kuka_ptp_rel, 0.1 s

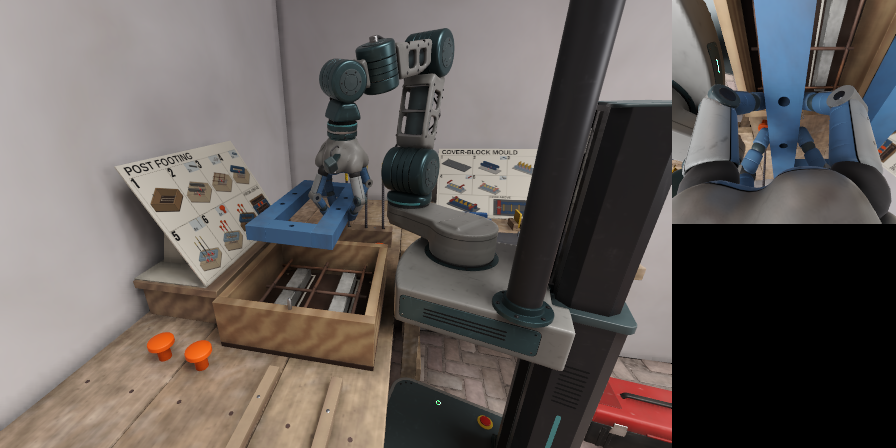R joints 27 -106 -19 129 28 75 81, 311 102 249, 10 -13 -99, 87 -47 15, 53, tips 0 -37 156, 36 0 157, 0 35 157, -38 0 156. Torso joints 595. Base. Camera 3 673 470, 46 -81 -37, -87 -48 -3

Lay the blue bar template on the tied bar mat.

PTP_REL {A1 -0.89, A2 1.27, A3 2.89, A4 0.50, A5 -4.27, A6 -2.72, A7 3.83}
GRIP(38.3)
SET_middle({middle_x -1.0, middle_y 0.0, middle_z 0.0})
